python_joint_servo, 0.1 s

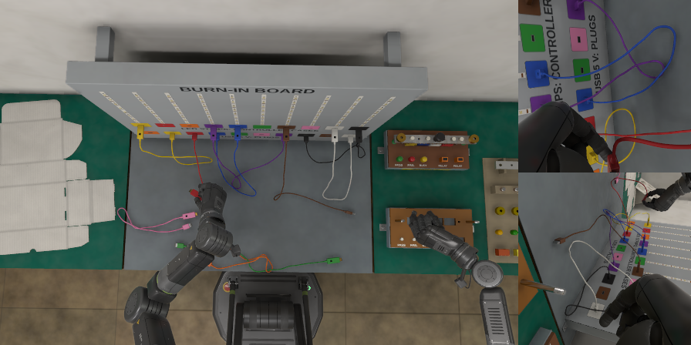R joints -30 65 19 102 123 -43 -136, 408 -424 163, 81 0 -59, 0 100 0, 16, tips 15 25 124, 15 69 125, 6 43 74, -10 40 66, -21 39 59. L joints 24 26 -34 118 1 -96 -16, 455 224 155, 21 64 -74, -82 53 23, 4, tips 15 -33 124, 16 -59 126, 7 -45 62, -10 -43 56, -22 -42 51. Torso joints 383. Base. Camera 383 61 1275, 13 -1 -99, 1 -100 1
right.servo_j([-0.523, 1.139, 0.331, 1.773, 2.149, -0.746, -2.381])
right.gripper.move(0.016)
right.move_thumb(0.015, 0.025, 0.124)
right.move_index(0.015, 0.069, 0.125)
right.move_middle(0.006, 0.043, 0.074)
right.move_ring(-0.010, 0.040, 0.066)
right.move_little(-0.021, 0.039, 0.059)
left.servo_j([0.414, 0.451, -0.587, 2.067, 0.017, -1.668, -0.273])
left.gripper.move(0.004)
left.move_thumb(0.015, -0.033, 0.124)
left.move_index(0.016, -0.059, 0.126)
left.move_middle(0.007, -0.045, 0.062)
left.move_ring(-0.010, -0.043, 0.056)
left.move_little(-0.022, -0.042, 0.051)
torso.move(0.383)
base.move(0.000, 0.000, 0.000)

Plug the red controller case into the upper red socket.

right.move_little(-0.021, 0.039, 0.058)
left.servo_j([0.438, 0.553, -0.491, 2.045, 0.289, -1.600, -0.447])
left.gripper.move(0.000)
left.move_thumb(0.021, -0.065, 0.109)
left.move_index(0.022, -0.028, 0.110)
left.move_middle(0.007, -0.046, 0.062)
left.move_little(-0.021, -0.042, 0.051)
